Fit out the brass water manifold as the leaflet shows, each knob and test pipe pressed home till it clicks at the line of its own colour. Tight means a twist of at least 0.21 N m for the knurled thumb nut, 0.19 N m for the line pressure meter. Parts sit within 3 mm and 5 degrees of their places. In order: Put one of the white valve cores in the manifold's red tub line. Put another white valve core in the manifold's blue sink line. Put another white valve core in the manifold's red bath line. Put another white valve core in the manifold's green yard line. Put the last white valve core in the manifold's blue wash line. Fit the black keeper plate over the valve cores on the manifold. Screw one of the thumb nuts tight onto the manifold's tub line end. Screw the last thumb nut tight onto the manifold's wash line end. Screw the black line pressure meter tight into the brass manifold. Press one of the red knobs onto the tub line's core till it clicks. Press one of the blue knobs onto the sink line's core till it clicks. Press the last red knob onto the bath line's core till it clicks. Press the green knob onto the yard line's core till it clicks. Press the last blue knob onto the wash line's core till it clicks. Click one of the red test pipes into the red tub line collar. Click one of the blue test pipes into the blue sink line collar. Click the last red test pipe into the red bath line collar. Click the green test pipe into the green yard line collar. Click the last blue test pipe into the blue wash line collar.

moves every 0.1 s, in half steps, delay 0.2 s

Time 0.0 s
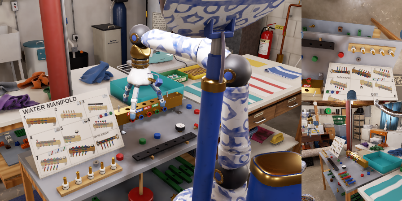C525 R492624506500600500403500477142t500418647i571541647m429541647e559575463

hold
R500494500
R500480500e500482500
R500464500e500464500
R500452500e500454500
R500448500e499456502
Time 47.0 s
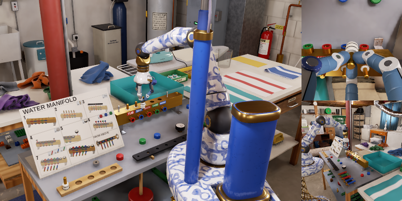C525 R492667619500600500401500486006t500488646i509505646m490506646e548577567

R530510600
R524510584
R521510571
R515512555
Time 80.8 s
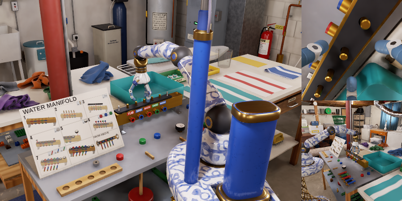C525 R491679649505600496437506578075t500454646i540523646m461522647e535602586

R477472385500500500500
R475476377501500503500
R472482373
R471488372
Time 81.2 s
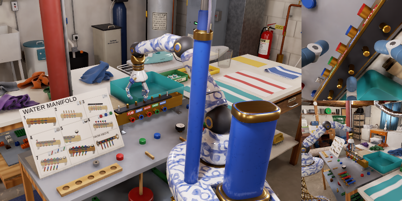C525 R487670631505600497437506578074t500454646i539523646m461522647e537587574

R465500373499500502500
R460516377501500503500
R456532384
R450546389501502503500
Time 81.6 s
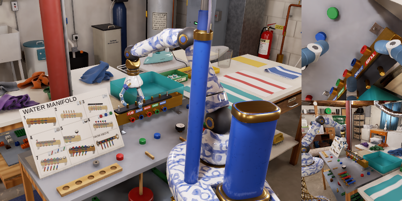C525 R481668605503600498437503578074t500454646i539523646m461522647e539576560

R445556398
R441560400501500503500
R437560405
R436558407501500503500
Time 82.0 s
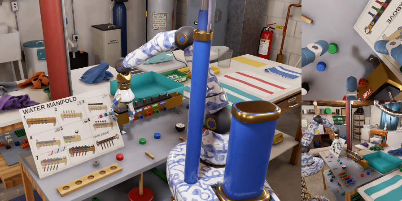C525 R472675584502600499438502578074t500454646i539522646m461522647e534574552

R436554411
R440548419
R446540429
R450534437
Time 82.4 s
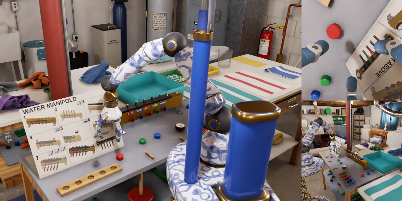C525 R456690562501600500438501578074t500454646i539522646m461522647e521580549

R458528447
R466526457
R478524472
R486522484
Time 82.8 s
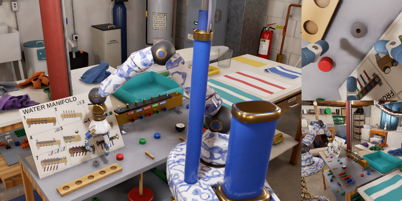C525 R447697549501600500438501578074t500454646i539522646m461522647e511587544

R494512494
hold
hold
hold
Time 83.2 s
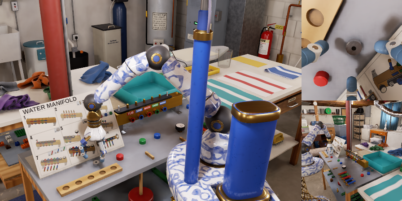C525 R442702544500600500438500578074t500454646i539522646m461522647e507590543

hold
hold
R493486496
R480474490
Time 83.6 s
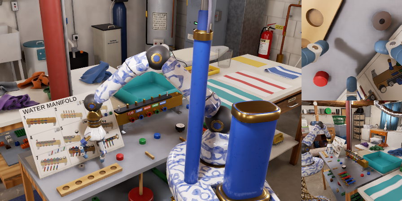C525 R442702544500600500438500578074t500454646i539522646m461522647e507590543

R463476481
R450488475
R448506474
R453518477502500501500
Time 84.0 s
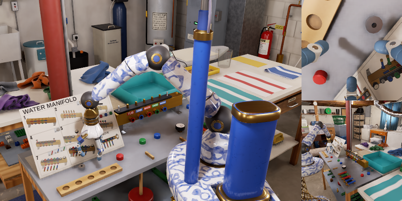C525 R439698542500600500438500578074t500454646i539522646m461522647e506591541

R463522483
R473518487
R487510494
hold
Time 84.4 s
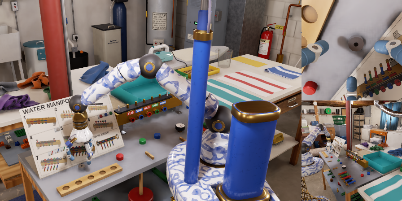C525 R428700537500600500438500578074t500454646i539522646m461522647e499599538

hold
hold
R500512500t500503500i498499500m503499499
R500526500t500508500i493496500m508496499
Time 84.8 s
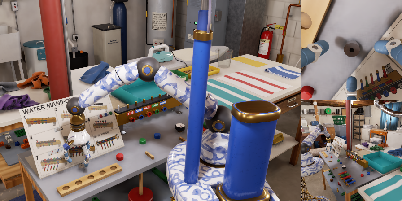C525 R426702536500600500438500578074t500454646i539522646m461522647e498600538

R499534502t500512500i490494500m511494500
R499532502t500512500i490494500m510494500
R502526501t500501500i499499500m501499500
R500520500t500504499i494497499m506496499
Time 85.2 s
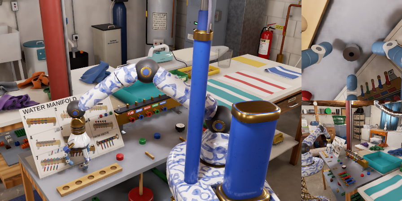C525 R426706536500600500438500578060t500462646i534519646m468519646e497603538

R500512500t500502500i498499500m502499500
Rt500504500i496498500m503498500
R502500501t500501500i498499500m502499500
Rt500506498i491495497m509495497
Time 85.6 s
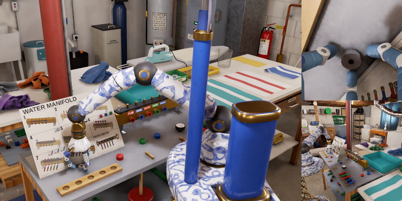C525 R426711536500600500438500578046t500468646i527516646m474515646e495605538

Rt500504500i497498500m503498500
Rt500503501i498499501m502499501
Rt500502502i499500502m501499502
Rt500504501i497499501m503498501
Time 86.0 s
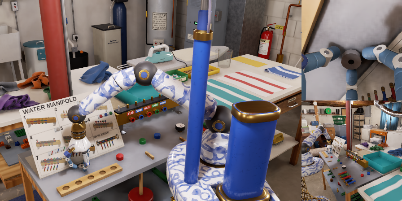C525 R426711536500600500438500578034t500473645i522512645m479512645e495605538

Rt500505500i496498500m504498500
Rt500506500i496497500m505497500
Rt500506500i496497500m505497500
Rt500501500i496497500m501500500
